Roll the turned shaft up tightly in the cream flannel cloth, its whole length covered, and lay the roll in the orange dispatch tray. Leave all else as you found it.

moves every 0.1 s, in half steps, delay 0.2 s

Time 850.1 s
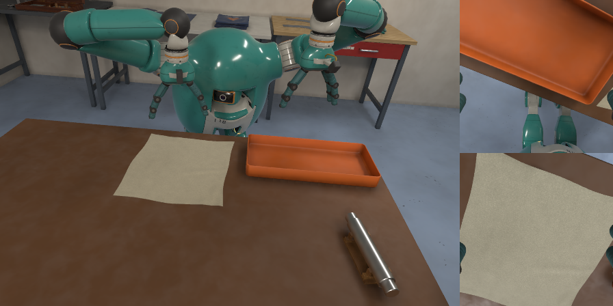C534 R471600450500600499596500529126t500425646i512574647m488574647e398552466 L560585446500600500404501471126t500575645i512426647m488426647e609542500

hold
B505501494
B517502480
B532503462
B544504448
B551504440
B550504441
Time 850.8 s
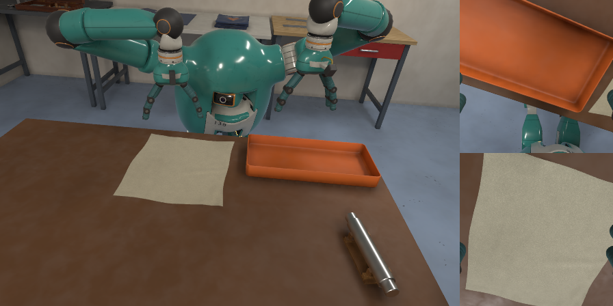C534 R467599445500600499598500522126t500425646i512574647m488574647e396552466 L555584434500600500402500478126t500575645i512426647m488426647e608542488

B542503450
B529502465
B513501484
hold
hold
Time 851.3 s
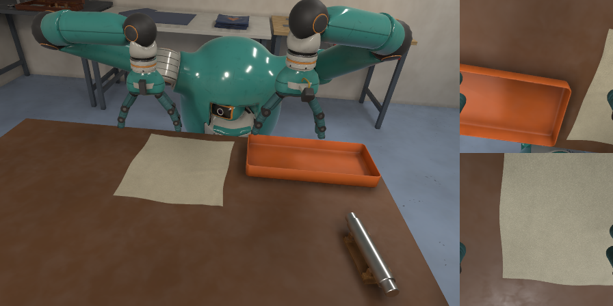C534 R454600430500600499600500504126t500425646i512574647m488574647e388552465 L539585404501600501400501496126t500575645i512426647m488426647e600542446

hold
hold
hold
hold
hold
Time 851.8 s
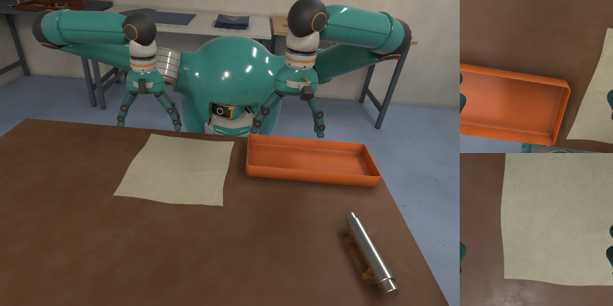C534 R454600431500600499600500504126t500425646i512574647m488574647e388552465 L540585405500600500400501495126t500575645i512426647m488426647e600542446

R514502504500480500500t500507500i500493500m500493500 L512504486498500499500t500492500i500508500m500508500
R528502505500462500500t500512500i500488500m500488500 L528508468496500500500t500488500i500512500m500512500
R536502506500454500500t500511500i500489500m500489500 L542510457496498500500t500489500i500511500m500511500
R537502509500452500500t500509499i500490499m500490499 L546510452496498500500t500491500i500511500m500511500
R536504508500452500500t500507500i500489500m500489500 L550512447494498500500t500493500i500511500m500511500
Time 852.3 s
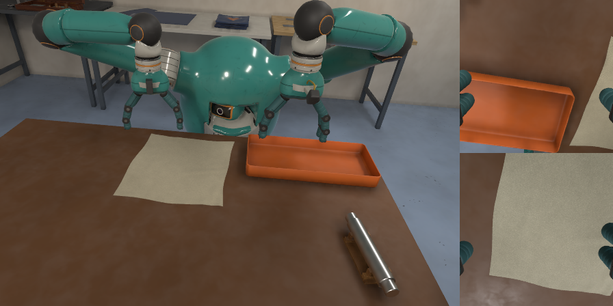C534 R458600432500600499598500522113t500434646i512564647m488564647e389551463 L543586401500600498400500495112t500566646i512436647m488436647e601543445

R534504507500454500500t500506500i500489500m500489500 L552512443492500499500t500494500i500511500m500511500
R534502507501454498500t500506500i500488500m500488500 L553512444492500499500t500494500i500511500m500511500
R536502508503454499500t500507500i500489500m500489500e524488480 L553512444494498500500t500494500i500511500m500511500
R534502507500456500500t500507500i500489500m500489500e526486480 L552512443494498500500t500493500i500511500m500511500
R534502507500454500500t500508500i500488500m500488500e526490478 L552512443492498499500t500492500i500511500m500511500
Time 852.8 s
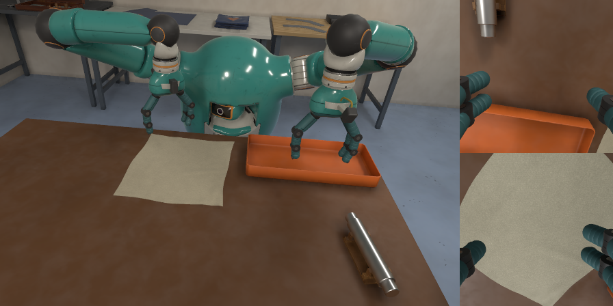C534 R468601435500600499579500562085t500445646i512548647m488548647e395549456 L557589387501600493400500494086t500555646i512452647m488452647e605548444

R534504507500454500500t500509500i500488500m500488500 L552512443492498499500t500491500i500505500m500505500
R534504506500454500500t500509500i500495500m500495500 L553514444492498499500t500491500i500505500m500505500
R534504506500454500500t500509500i500495500m500495500 L552516443492500499500t500491500i500504500m500504500
R534502507500454500500t500511500 L549522445494500500500t500491500
R534502507500454500500t500502499i500496499m500496499 L541528452494498500500t500495499i500506499m500506499e496516490
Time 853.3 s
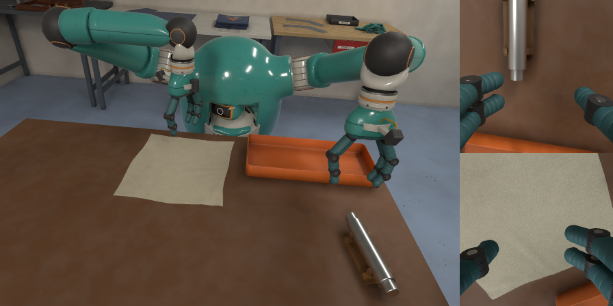C534 R477601437500600500545500589059t500458646i512534647m488534647e402547450 L571592371501599487400500492062t500543646i512463647m488463647e606552442

R534504507500454500500t500509498i500491498m500491498 L532536459494498500500i500501500m500501500e499514493
R536504508501454498500t500502500i500499500m500499500 L519538471494498500500t500499500
R534502507501458498500t500508499i500496500m500496500 L509536484496500500500t500499500
R520502504500474500500t500501501i500504501m500504501 L502522494i500499500m500499500
L501506498498500499500
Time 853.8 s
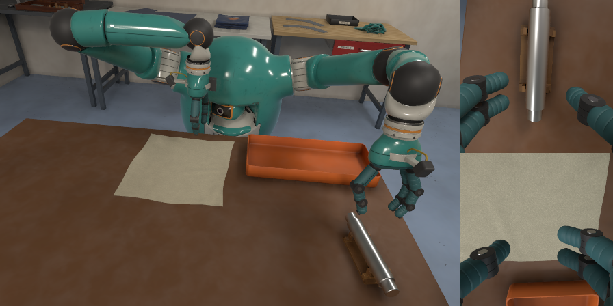C534 R487602439500600500503500600043t500467645i512527646m488527646e411546443 L580601360502598482400500491052t500536645i512467647m488467647e605557439

hold
Rt500499500
L500504500
L498528495
L496554488
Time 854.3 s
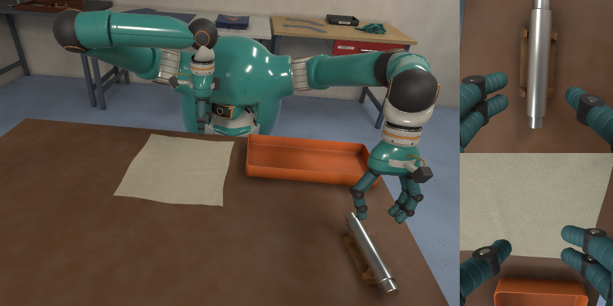C534 R488602439500600500496500600045t500468646i512530647m488530647e413547442 L580603360502598481400500492052t500535645i512466647m488466647e606558439

R500500500 L496570483500498500500
L498574484t500496500i500505500m500505500
L501562487t500495500
L501544492t500495500i500505500m500505500
L500522496t500499500i500501500m500501500
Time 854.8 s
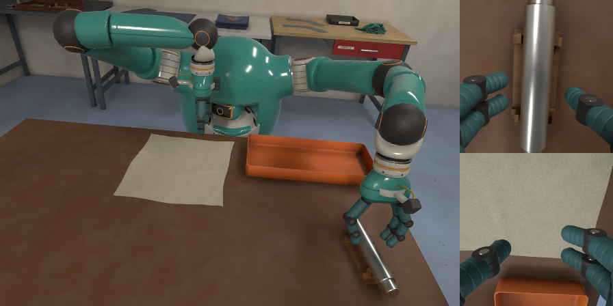C534 R488602439500600500496500600045t500468645i512530647m488530647e413547442 L580617357502598481400500491050t500535645i512467647m488467647e606564437

Lt500495499i500505499m500505499
Lt500497500i500502500m500502500
L500500500t500495499i500504499m500504499
Lt500498500i500503500m500503500
Lt500496500i500505500m500505500
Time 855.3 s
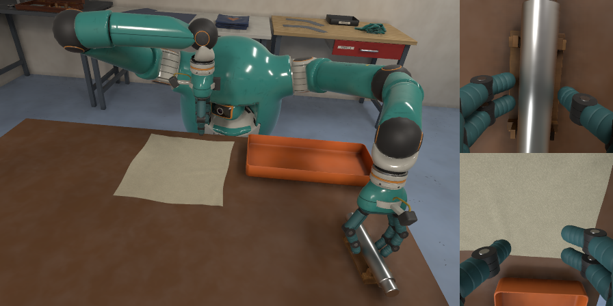C534 R488602439500600500496500600045t500468645i512530647m488530647e413547442 L580623356502598481400500491037t500527645i512473647m488473647e606567436

hold
Lt500496500i500505500m500505500
Lt500496500i500505500m500501500
Lt500495499i500504499m500504499
Lt500486495i500511496m500512496
Lt500477490i500518493m500518493
Lt500477490i500518493m500518493
Lt500477490i500519493m500519493
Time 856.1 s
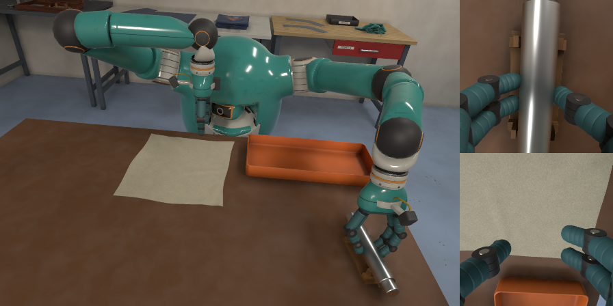C534 R488602439500600500496500600045t500468645i512530647m488530647e413547442 L580623356502598481400500491026t500522645i512479646m488479646e606567436

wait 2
L500482500
L500462500
L498440506
L498428516
L498428530
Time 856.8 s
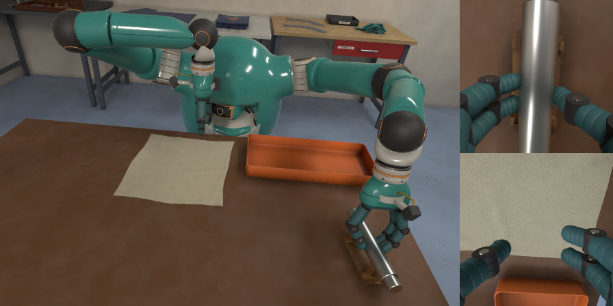C534 R488602439500600500496500600045t500468645i512530647m488530647e413547442 L580618356502598481400500491025t500522645i512479646m488479646e605566436

L498442536
L499468523
L499488508
hold
hold
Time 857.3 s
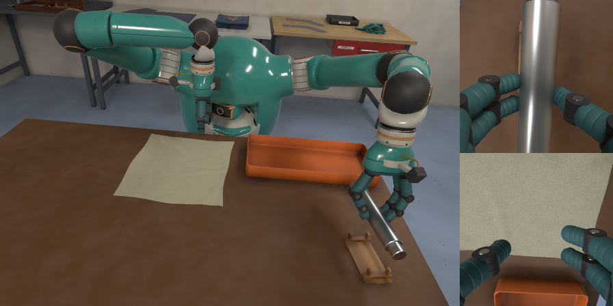C534 R488602439500600500496500600045t500468645i512530647m488530647e413547442 L579605362502598481400500491025t500522645i512479646m488479646e608559440

hold
B496496496
B490488490
B483480483
B478474477
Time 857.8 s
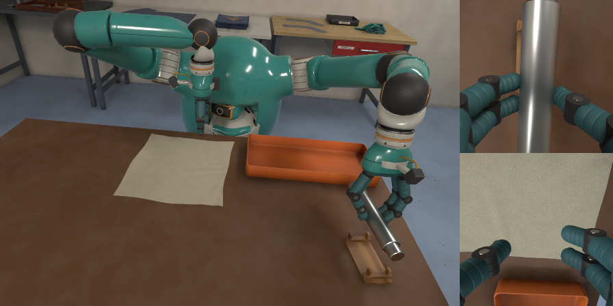C534 R487603440500600500497500600045t500468645i512530647m488530647e412547442 L578606362502598481400500491025t500522645i512479646m488479646e607559440

B474471473
B473470472
B475471473
B478475476
B482480481
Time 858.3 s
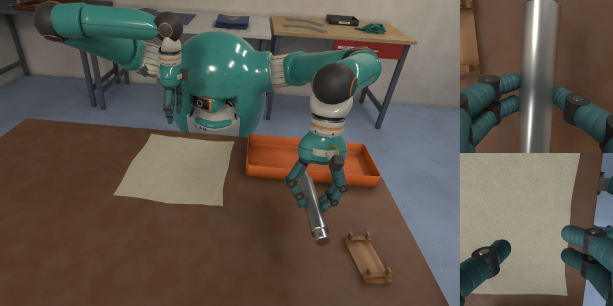C534 R466602453500600500505500600045t500468645i512530647m488530647e392547463 L550605368500598481400500500025t500522645i512479646m488479646e585559444

B489487488
hold
hold
hold
hold
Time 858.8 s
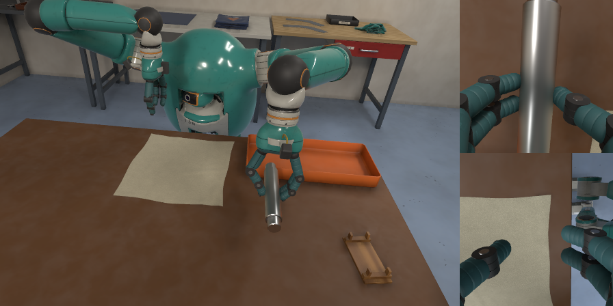C534 R452602464500600499511501599045t500468645i512530647m488530647e378547478 L530604374500598481400501506025t500522645i512480646m488479646e571559447

hold
hold
hold
hold
hold
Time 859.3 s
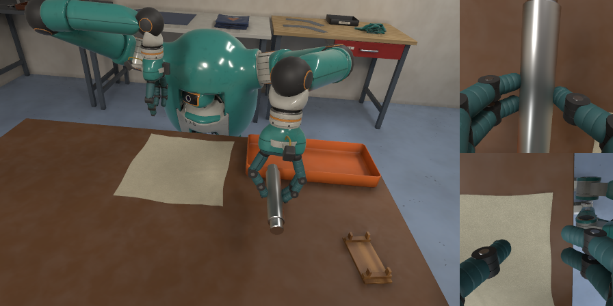C534 R453602463500600500511500599045t500468645i512530647m488530647e379547477 L531605374499598481400500505025t500522645i512480646m488479646e571559447

R497506501 L479498524500484500500
R493512501 L457500547500468500500
R490516502 L442500562500460500500
R490516502 L437500567500456500500
R489518500 L437502569502454501500
R489520500 L437502567502454501500
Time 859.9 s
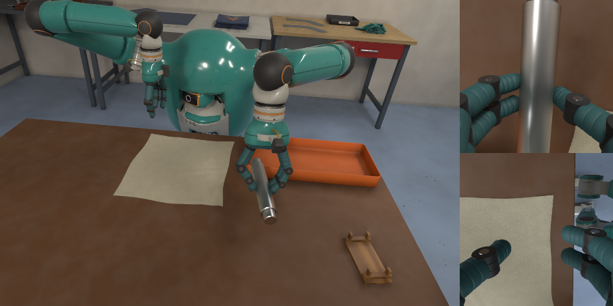C534 R452604463500600500511500599045t500468645i512530647m488530647e378548477 L526605380502598481400500490025t500522645i512480646m488479646e571557448

R488522502 L435502568502452501500
R487522501 L435502568500452500500e464478498
R487522501 L437502569500452500500e460476498
R488522502 L437500569502454501500e455476499
R488520502 L437502567502454501500
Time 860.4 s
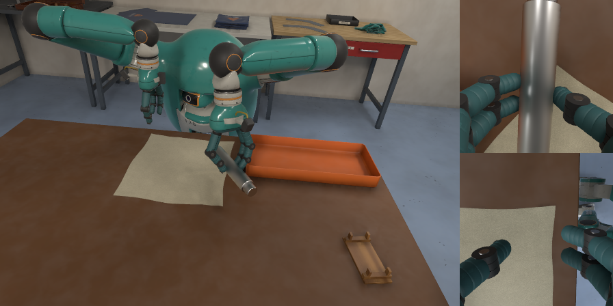C534 R449610464500600500511500599045t500468645i512530647m488530647e375551478 L507607400511598484416500446025t500522645i512480646m488479646e565552448

R488520502 L437502567500454500500
R491518501 L437502569500452500500
R493516501 L437502567502452501500
R493514501 L438504565502454501500
R493512501 L438512565500454500500
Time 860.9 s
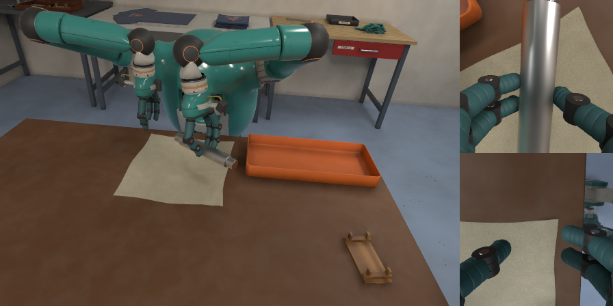C534 R446616464500600500511500599045t500468645i512530647m488530647e372553479 L490607419517598489446500416025t500522645i512480646m488479646e551547447

R493510501 L446532558500454500500
R494508500 L457552545500456500500e455506499
R498506499 L473564528500472500500e468516493
R500502500 L488564514e483524489
L497552503e494522489
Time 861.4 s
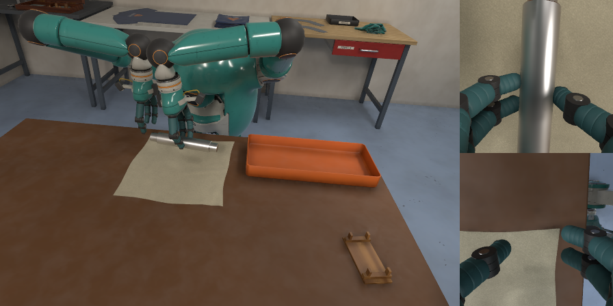C534 R444619464500600500511500599045t500468645i512530647m488530647e370555479 L475615435520598497485500401025t500522645i512480646m488479646e536546447

L500536500e499514493
L500514500
hold
L500504500502500501500
hold
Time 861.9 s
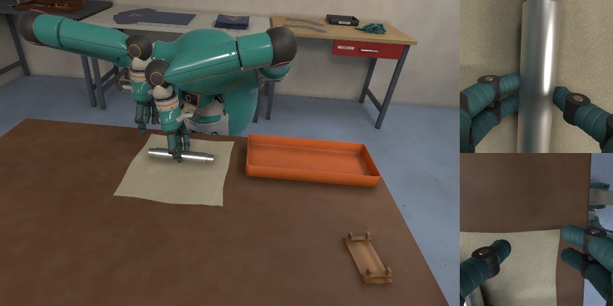C534 R444619464500600500511500599045t500468645i512530647m488530647e370555479 L474626436520598497489500401025t500522645i512480646m488479646e534550445

L500506500t500482493i500514495m500514495
L500504500t500494498i500505499m500505499
Lt500501500i500499500m500499500
L500502500t500502500i500498500m500498500
L500496500t500503500i500497500m500497500
L502478501t500504500i500496500m500496500
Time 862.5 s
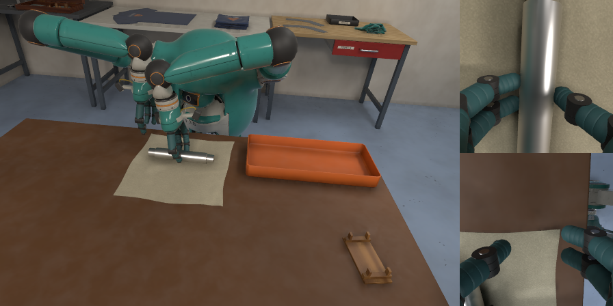C534 R444619464500600500511500599045t500468645i512530647m488530647e370555479 L473626436519598498490500401028t500524645i512478646m488478646e534550445

R503500499 L505458504499500502500t500507500i500492500m500493500
R514504497 L518450518500500506500m500494500
R529508493 L537454537502500512500
R541512489 L556472553502500516500m500498500
R547514487e543494464 L565494562501500518500t500501501
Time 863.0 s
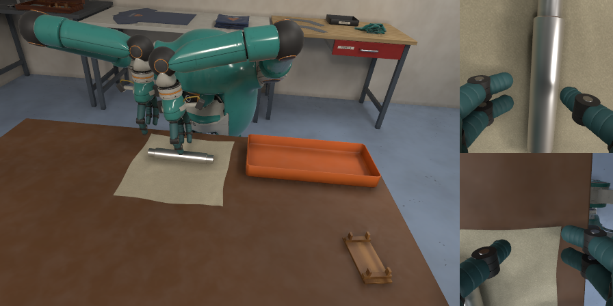C534 R446620464500600500511500599045t500468645i512530647m488530647e371555478 L476618439516599498490500401043t500531645i512470646m488471646e537547447

R544512488 L562516560504500517500
R540510488 L551530554503500514500
R532510490 L534538538502500510500
R525508491 L520536524
R512504496 L511522511
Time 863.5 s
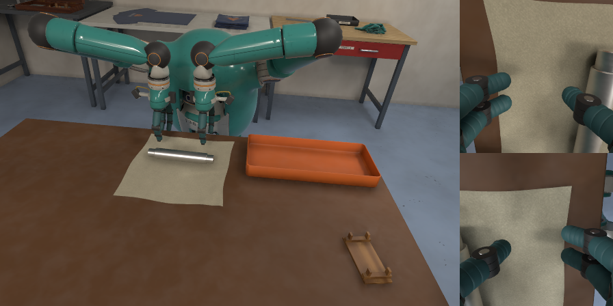C534 R457623460500600500511500599045t500468645i512530647m488530647e382555469 L491620454501600499489499401046t500532646i512469646m488470646e561545450

hold
R500500500
hold
R500502500 L498502499
R499514497502500501500 L498514495502500501500
R498524495504500500500 L499524491
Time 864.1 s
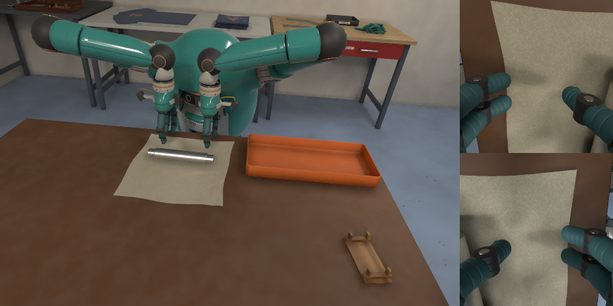C534 R460624460500600500511500599045t500468645i512530647m488530647e385555467 L493624456500600500489500401046t500532646i512469646m488470646e564547450

R500526496 L501526492503500499500
R501522498 L500522496
R500516500 L500516500
hold
R500510500 L500512500
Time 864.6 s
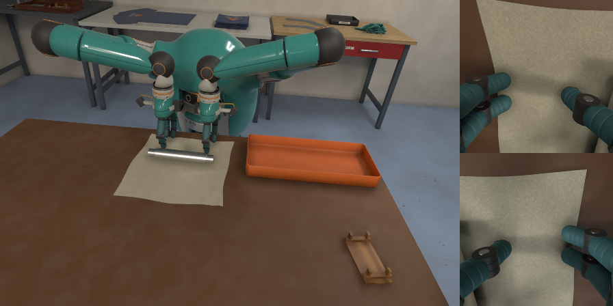C534 R460628459500600501511499599045t500468645i512530647m488530647e385558465 L492628455500600501490501401045t500532645i512469646m488470646e563549448

L500510500i500499501m500499501
Ri500501500m500501500
Lm500499501
Rt500500501 Lm500498501
hold
R500508500t500503501i500497501m500497501 Lt500496500i500504500m500503500
R501508498502498501500t500504500i500496500m500496500 L501510498i500505500m500505500
R500508496t500505500i500495500m500495500 L502508494504500502500t500495500
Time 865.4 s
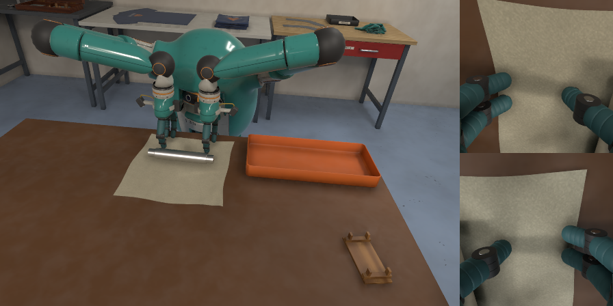C534 R460628459500600501511499599045t500468645i512531646m488531646e385558465 L492628455500600501489501401045t500532645i512470646m488470646e563550448

R500508494t500505500i500495500m500495500 L501508492i500505500m500505500
R500506494t500504500i500495500m500495500 L501508492503500499500t500496500i500505500m500505500
R498506495t500504500i500495500m500496500 L502508494t500496500i500505500m500505500
R498508495t500504500i500495500m500496500 L502508494t500496501i500505500m500505500
R499508493t500504500i500495500m500496500 L500508494i500504500m500504500
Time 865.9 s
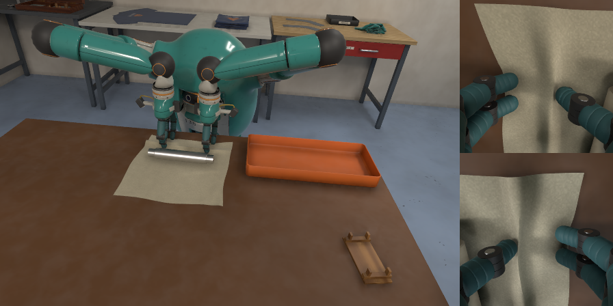C534 R460628457500600501510499599033t500474645i512524646m488525646e386558465 L492628453500600502489502401032t500526645i512476646m488477646e564550448

R499506493t500504500i500496500m500496500 L500508494t500497500i500504500m500504500
R499506493504500500500i500496500m500496500 L502508494t500496500i500504500m500504500
Rt500503501i500496501m500496501 L502508494i500504500m500504500
R500506496t500503501i500496500m500496500 L500508494503498499500t500497501i500504500m500504500
R499508493t500503501i500495500m500495500 L500508494t500497501i500504500m500504500
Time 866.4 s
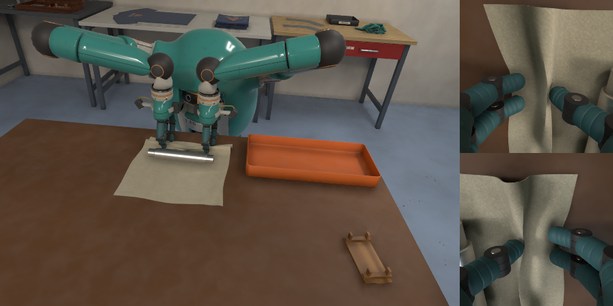C534 R459628456500600502510498599021t500480644i512518646m488519646e386559465 L492628452500600502489502401020t500520645i512482646m488483646e564551448

R499508493t500504501i500495500m500495500 L500508494503500499500t500497501i500504500m500504500
R499508493t500503501i500495500m500495500 L502508494t500497501i500504501m500504501
Rt500503501i500495500m500495500 L502508494t500497501i500504501m500504501
R500506496t500504501i500495500m500495500 L500508494t500497501i500504500m500505500
R500502496500498500500i500495500m500495500 L500504494500500500500t500496501i500505500m500505500
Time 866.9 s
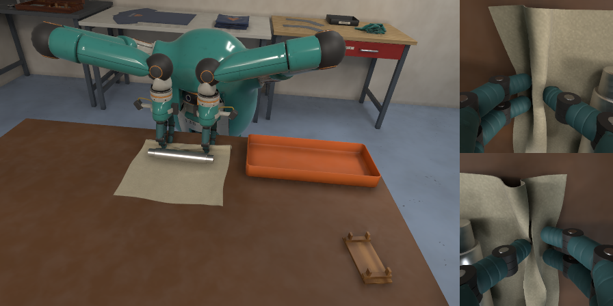C534 R459628454500600502510498599008t500487645i512511647m488512646e386559465 L492628450500600503490502401008t500513645i512488647m488488647e564551448

R500496496497500501500t500504500i500495500m500495500 L500498494496500498500t500496501i500505500m500505500
R500488494497500501500t500505500i500495500m500495500 L500490496t500496500i500505500m500505500
R501482492t500505500i500495500m500495500 L498482495t500495500i500505500m500506500
R503478493t500505500i500494500m500495500 L497478492t500494500i500506500m500506500
R503478493t500507499m500494499 L497478492
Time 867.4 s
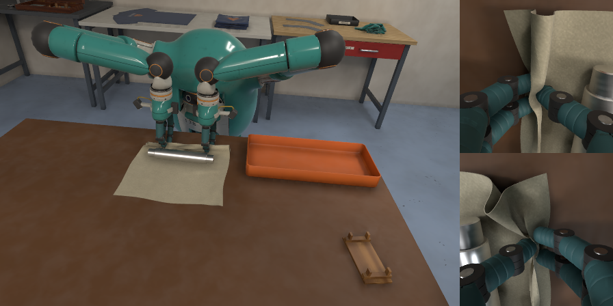C534 R459626452500600501510499600000t500492646i512506647m488506647e386558465 L492627448501600501490501401000t500508646i512494647m488495647e564551448

R502486494t500508497i500493497m500494498 L498486495t500493497i500506497m500507497
Rt500518491i500485493m500487494 Lt500482491i500514493m500515493
Rt500526484i500478488m500480489 L500500500t500474485i500521489m500521489
Rt500528483i500477487m500478488 Lt500472483i500522488m500523487
hold
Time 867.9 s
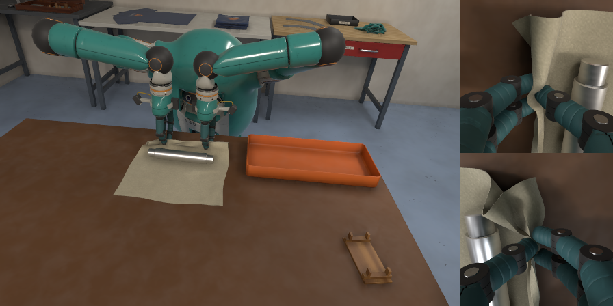C534 R460622451500600501510499600000t500493647i512505648m488504648e386557465 L491623447500600501490501401000t500507647i512496648m488496648e564549449

hold
hold
R497490486 L499490487
R496482472 L496482472
R496484462 L495482461499500502500
R495490455 L495490455
